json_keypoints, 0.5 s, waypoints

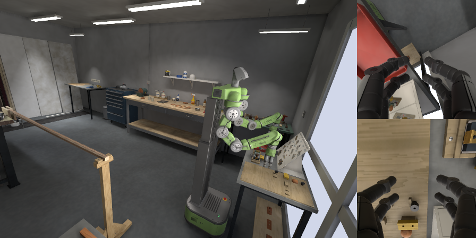R 420 -54 56, 1 0 -100, 1 100 0, 70, tips 18 -43 146, 18 43 147, -18 42 146, -18 -43 147. L 440 476 97, 0 0 -100, 54 84 -1, 26, tips 18 21 146, 18 -21 147, -18 -21 147, -18 21 147. Base. Camera 278 -1432 766, -44 84 -32, 87 49 8
{"right": {"points": [418.8, -53.7, 175.7, 419.2, -99.0, 55.8, 420.1, -8.9, 55.6], "thumb": [18.3, -42.7, 146.4], "index": [18.4, 43.3, 146.8], "middle": [-18.4, 42.5, 146.4], "ring": [-18.4, -42.6, 146.5]}, "left": {"points": [440.7, 476.1, 217.2, 452.8, 494.7, 97.0, 428.0, 456.5, 97.3], "thumb": [18.4, 21.0, 146.3], "index": [18.4, -20.6, 146.7], "middle": [-18.4, -20.6, 146.7], "ring": [-18.4, 20.6, 146.7]}, "base": [0.0, 0.0, 0.000]}

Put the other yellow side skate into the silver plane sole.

{"right": {"points": [525.1, -85.6, 173.7, 525.1, -131.1, 53.9, 525.3, -41.0, 53.6], "thumb": [18.3, -43.5, 146.8], "index": [18.4, 43.0, 146.8], "middle": [-18.4, 41.9, 146.6], "ring": [-18.4, -42.1, 146.7]}, "left": {"points": [441.8, 475.8, 217.0, 453.7, 494.5, 96.9, 428.9, 456.3, 97.1], "thumb": [18.4, 21.1, 146.3], "index": [18.4, -21.0, 146.8], "middle": [-18.4, -21.0, 146.8], "ring": [-18.4, 20.9, 146.8]}, "base": [-0.1, 0.0, 0.000]}
